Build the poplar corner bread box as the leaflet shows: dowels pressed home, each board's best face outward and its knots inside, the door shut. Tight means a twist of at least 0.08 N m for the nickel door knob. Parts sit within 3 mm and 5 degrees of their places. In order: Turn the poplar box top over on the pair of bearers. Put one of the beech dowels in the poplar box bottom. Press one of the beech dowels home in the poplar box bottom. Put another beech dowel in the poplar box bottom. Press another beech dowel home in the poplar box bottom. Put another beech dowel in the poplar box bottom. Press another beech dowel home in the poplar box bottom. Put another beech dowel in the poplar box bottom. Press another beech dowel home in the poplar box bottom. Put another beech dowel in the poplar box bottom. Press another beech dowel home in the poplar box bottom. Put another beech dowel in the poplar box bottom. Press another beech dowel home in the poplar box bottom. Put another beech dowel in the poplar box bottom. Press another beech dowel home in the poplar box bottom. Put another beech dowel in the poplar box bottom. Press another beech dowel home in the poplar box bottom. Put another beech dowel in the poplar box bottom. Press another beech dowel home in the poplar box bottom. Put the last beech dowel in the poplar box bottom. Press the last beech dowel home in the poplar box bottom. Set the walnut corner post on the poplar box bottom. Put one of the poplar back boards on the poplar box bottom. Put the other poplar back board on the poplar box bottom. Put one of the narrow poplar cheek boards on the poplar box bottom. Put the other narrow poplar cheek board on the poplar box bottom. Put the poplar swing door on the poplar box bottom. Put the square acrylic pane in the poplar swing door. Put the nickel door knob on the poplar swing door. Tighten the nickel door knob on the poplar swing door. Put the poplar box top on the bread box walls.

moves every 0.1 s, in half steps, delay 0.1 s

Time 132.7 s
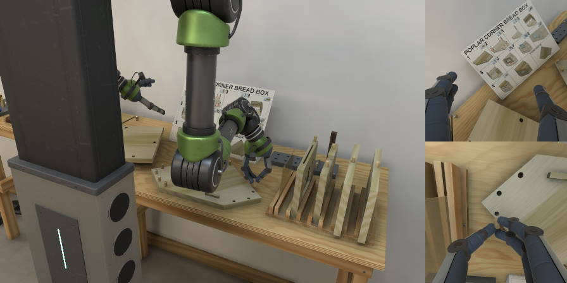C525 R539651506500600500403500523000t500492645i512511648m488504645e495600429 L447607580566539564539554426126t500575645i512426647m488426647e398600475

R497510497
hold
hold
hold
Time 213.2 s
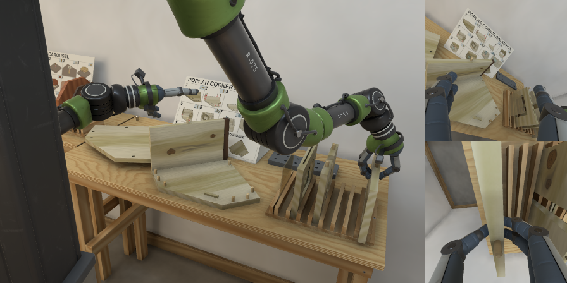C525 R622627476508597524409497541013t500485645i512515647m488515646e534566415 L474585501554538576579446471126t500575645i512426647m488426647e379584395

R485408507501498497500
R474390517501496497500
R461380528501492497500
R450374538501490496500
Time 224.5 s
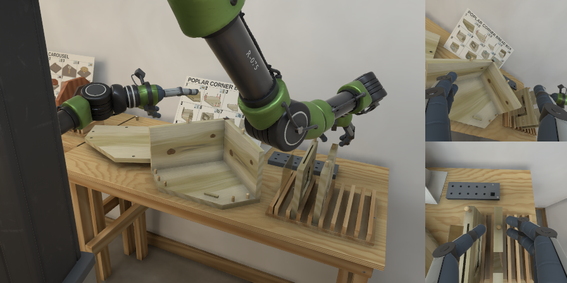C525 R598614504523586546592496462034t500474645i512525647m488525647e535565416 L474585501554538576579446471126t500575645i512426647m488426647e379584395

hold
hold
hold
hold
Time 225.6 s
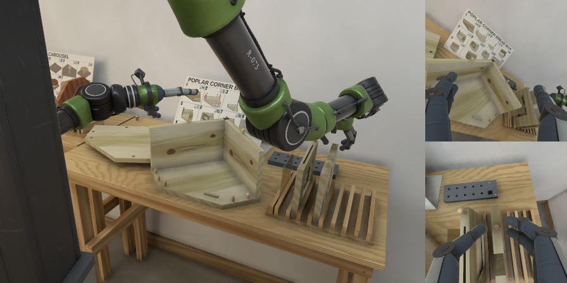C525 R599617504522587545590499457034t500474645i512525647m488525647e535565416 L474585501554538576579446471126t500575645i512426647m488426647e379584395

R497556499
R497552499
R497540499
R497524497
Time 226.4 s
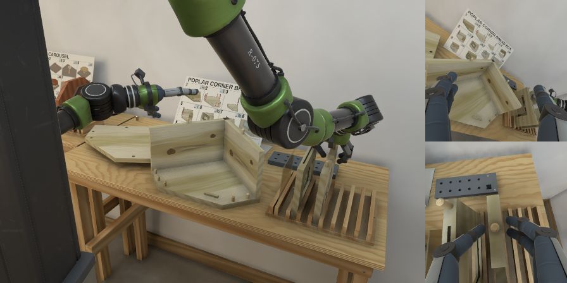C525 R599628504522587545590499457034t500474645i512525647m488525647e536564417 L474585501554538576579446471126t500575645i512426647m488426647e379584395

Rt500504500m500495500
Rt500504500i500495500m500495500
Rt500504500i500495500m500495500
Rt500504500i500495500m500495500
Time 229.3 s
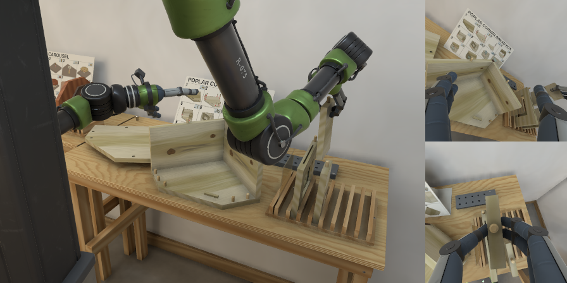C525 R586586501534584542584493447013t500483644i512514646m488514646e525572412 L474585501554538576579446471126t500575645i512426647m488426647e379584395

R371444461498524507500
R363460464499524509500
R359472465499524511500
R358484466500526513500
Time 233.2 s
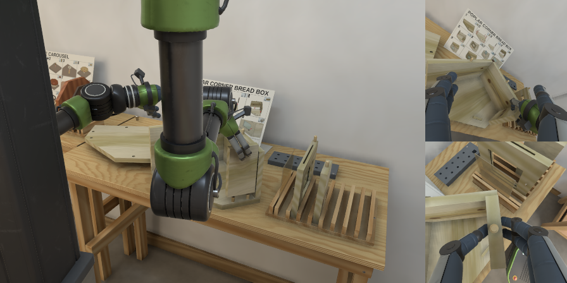C525 R525620491547587516533499406013t500483644i512514646m488514646e491584381 L474585501554538576579446471126t500575645i512426647m488426647e379584395

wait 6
R499500498
R499502498
R499506496
R499510496
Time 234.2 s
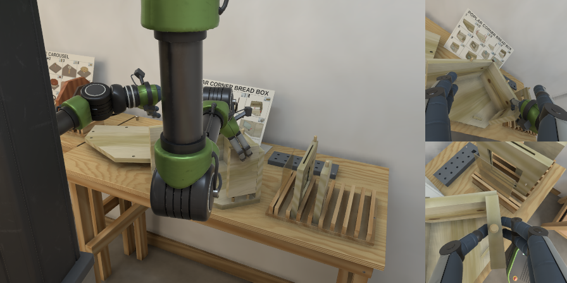C525 R526620491548587515533499406013t500483644i512514646m488514646e491584381 L474585501554538576579446471126t500575645i512426647m488426647e379584395

R499514496
R499520498
R499524498
R499522498
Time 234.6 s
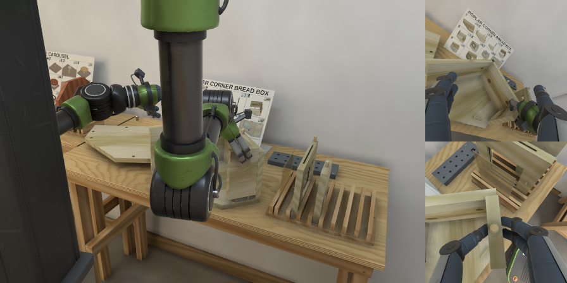C525 R526623491548587515533499406013t500483644i512514646m488514646e491584381 L474585501554538576579446471126t500575645i512426647m488426647e379584395

R499518498
hold
hold
hold
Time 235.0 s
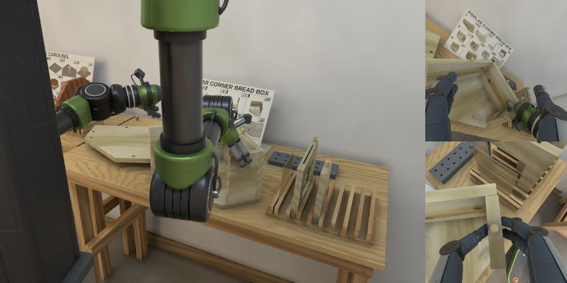C525 R526626491548587515533499406013t500483644i512514646m488514646e491584380 L474585501554538576579446471126t500575645i512426647m488426647e379584395

hold
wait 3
R499502498t500507498i500494498m500494498 L488502508497502499500
Rt500501500i500499500m500499500 L475506521492504501500
Rt500499500i500502500m500502500 L450512546484508501500
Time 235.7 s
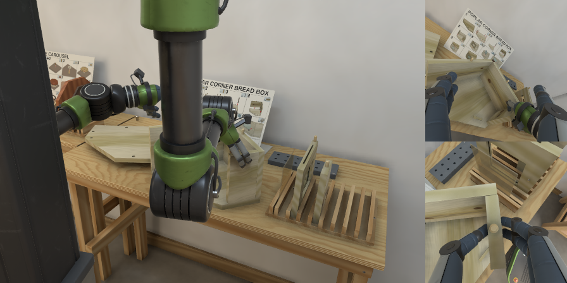C525 R526626491548587516533499406014t500483645i512514646m488514646e491584380 L473585502554538575579446471126t500575645i512426647m488426647e379584395

R499498498t500497500i500503500m500503500 L430518568473510503500
R499480498t500496500i500504500m500504500 L410522589467514503500
R499456498t500492500i500509500m500508500 L398526600461514505500
R502434499499496498500m500508500 L392526604460516505500
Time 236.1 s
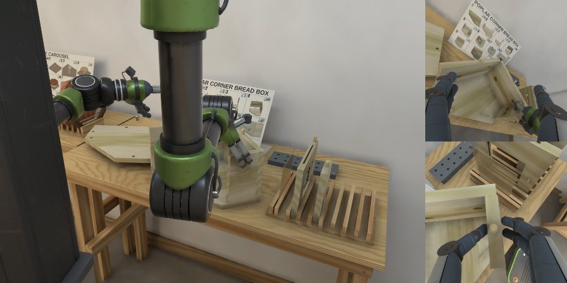C525 R526625491547587515533499406021t500479645i512518646m488518646e491584380 L463589513558548566578443474126t500575645i512426647m488426647e383584400

R506422498496490495500t500496500 L387526603458516506500
R516424499489476487500 L385526604456516506500
R527432499485460480500 L385526602456516508500
R542448499477442470500 L385524604456516508500
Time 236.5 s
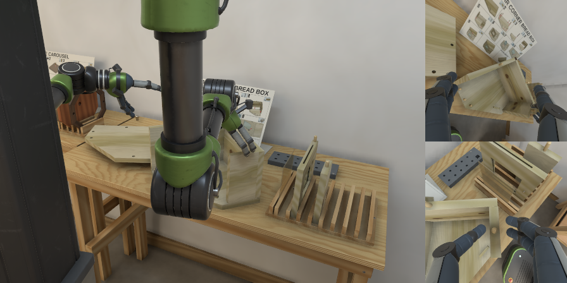C525 R528614491550585516540495408034t500474645i512525646m488525646e491584382 L446594529562563548577439480126t500575645i512426647m488426647e386582418

R554462497473428463500 L386524602456516508500
R561474492469418458500 L394520593459514510500
R563482492466412456500 L407516580465512508500
R563486487466410456500 L429510558473508507500
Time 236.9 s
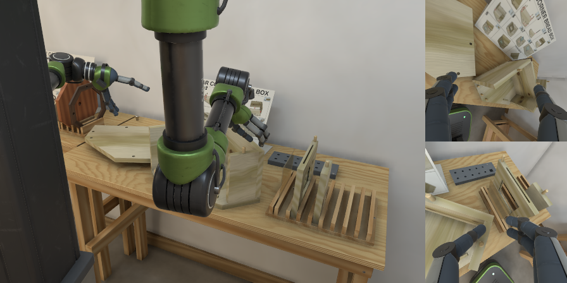C525 R536608490558578525567472432034t500474645i512525646m488525646e492584385 L429598545562574526578439487126t500575645i512426647m488426647e382573443

R562492483466408456500 L450506540480506504500
R561496480466408456500
R558500478464408457500 L488500508
R558502478464408457500
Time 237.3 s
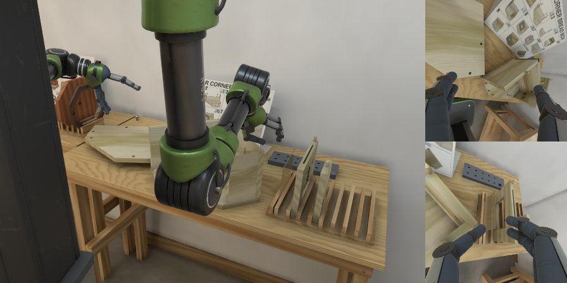C525 R547607488559569542580442483034t500474645i512525646m488525646e494584386 L421600552561578516579440491126t500575645i512426647m488426647e378564458

R558504478464408457500
R558504478465408459500 L499498498
R558504478465408459500
R557504476464408462500
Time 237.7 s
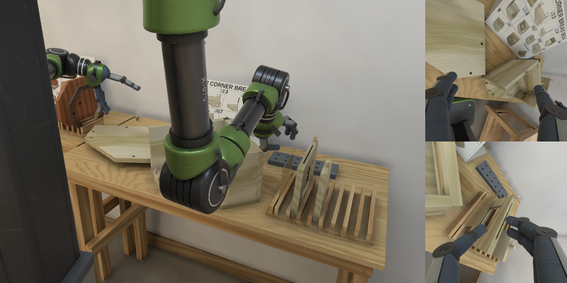C525 R555607486551566555564428527034t500474645i512525646m488525646e496584388 L421600552561578516579440491126t500575645i512426647m488426647e378563458

R557502476462408462500
R557500476461408465500
R557498475458408468500
R557496476456408470500
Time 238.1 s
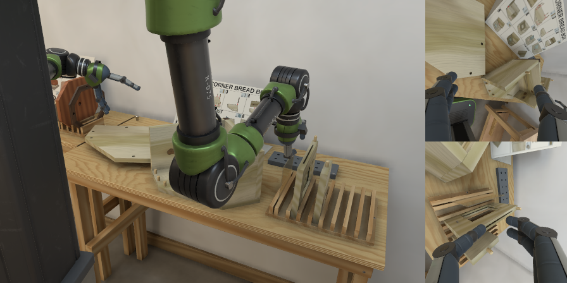C525 R564608483534569563526428565034t500474645i512525646m488525646e500583392 L421600552561578516579440491126t500575645i512426647m488426647e378563458

R556496477452408472500
R554496478449408475500
R552496478446408478500
R552498480445410481500
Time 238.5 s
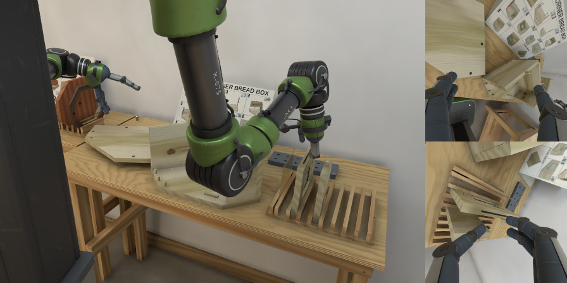C525 R573608479515581557478447582034t500474645i512525646m488525646e507581399 L421600552561578516579440491126t500575645i512426647m488426647e378563458

R549502483444412483500
R546510487442412486500
R543516490441414486500
R537522492443420488500
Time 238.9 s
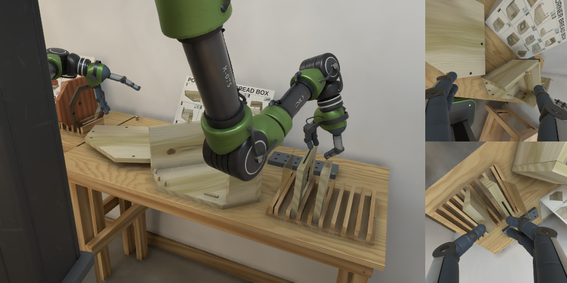C525 R580609477500594533436475573034t500474645i512525646m488525646e514577407 L421600552561578516579440491126t500575645i512426647m488426647e378564458

R530524496448428490500
R522522497460444493500
R514516497473462494500
R508510497484478497500
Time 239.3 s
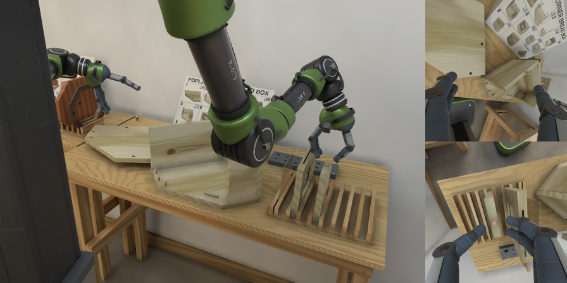C525 R585613476498600504411496546034t500474645i512525646m488525646e518573414 L421600552561578516579440491126t500575645i512426647m488426647e378564458

hold
hold
hold
hold
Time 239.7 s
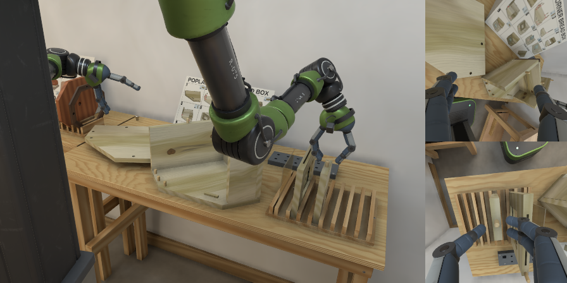C525 R586614475498600501409498542034t500474645i512525646m488525646e518573415 L421600552561578516579440491126t500575645i512426647m488426647e378564458

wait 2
R497504497
R497510497
R497524497
R497536499
R497550499
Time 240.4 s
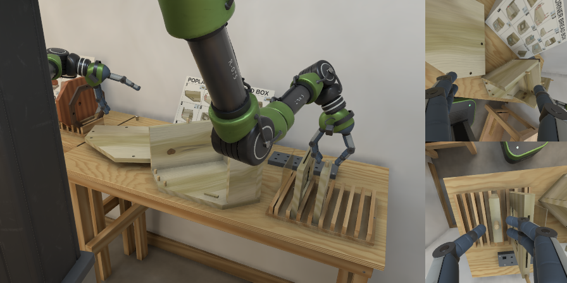C525 R586616475498600501409498542034t500474645i512525646m488525646e518573415 L421600552561578516579440491126t500575645i512426647m488426647e378564458

R497556499
R497554499
R499542498
R499526496
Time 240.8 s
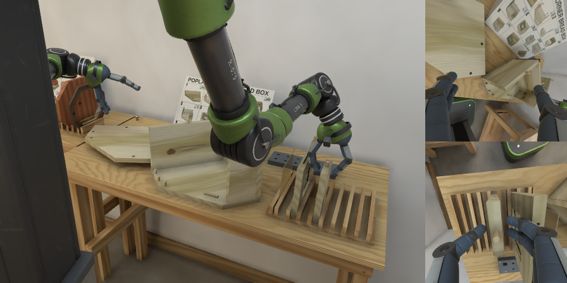C525 R585625476498600501409498542034t500474645i512525646m488525646e518574414 L421600552561578516579440491126t500575645i512426647m488426647e378564458

hold
R499504496
Rt500503500i500496500m500496500
Rt500504500i500495500
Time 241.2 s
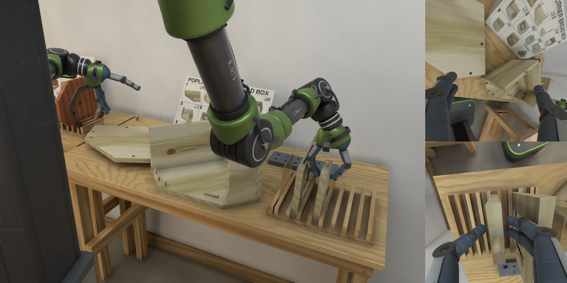C525 R586627475498600501409498542034t500474645i512525646m488525646e517574414 L421600552561578516579440491126t500575645i512426647m488426647e378564458

Rm500496500
Rt500504500i500495500m500496500
Ri500495500m500496500
Rt500504500i500495500m500496500
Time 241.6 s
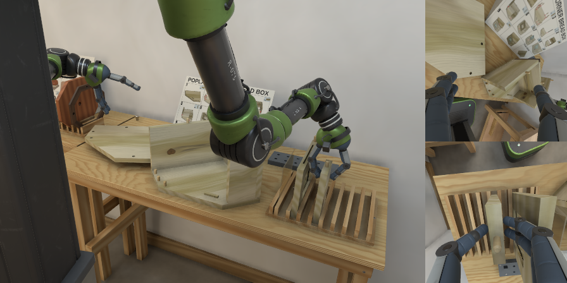C525 R586627475498600501409498542022t500479645i512518646m488520646e517574414 L421600552561578516579440491126t500575645i512426647m488426647e378564458

Ri500495500m500496500
Rt500504500i500495500m500496500
Ri500499500m500496500
Rt500499500i500501500m500495500
Rt500502499i500497499m500498499
